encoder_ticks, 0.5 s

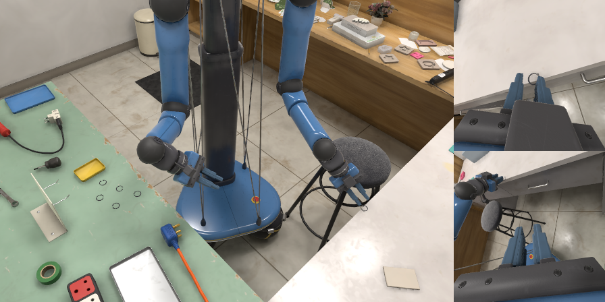R joints 23 3 113 57 -110 145, 459 -184 194, 22 76 -61, 65 -58 -49, 16. L joints -2 -3 93 -38 -55 7, 548 314 41, 59 49 -65, 8 -83 -56, 22. Torso joints 703. Base. Camera 1107 -368 1018, -66 22 -72, 29 96 2
2306,2081,3332,2694,793,3701,16,2028,2018,3101,1615,1420,2129,22,703,0,0,2048

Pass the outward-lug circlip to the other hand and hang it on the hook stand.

2306,2080,3332,2694,794,3701,16,2024,1952,3068,1403,1614,2154,22,703,0,0,2048
